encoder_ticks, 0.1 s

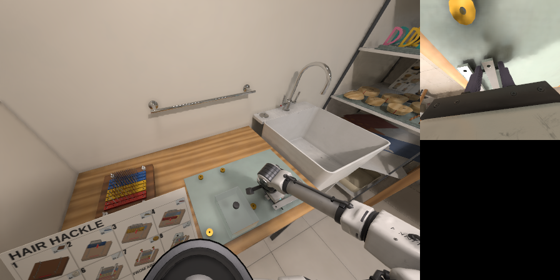R joints 105 100 -113 126 63 -69 -74, 516 -349 789, 8 -33 -94, 98 22 1, 36. Torso joints 619. Base. Camera 253 -15 1418, 74 -14 -66, -18 -98 0
3244,3190,764,3482,2770,1262,1201,36,619,0,0,2048

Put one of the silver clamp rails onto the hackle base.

3244,3190,764,3483,2770,1262,1201,0,619,0,0,2048
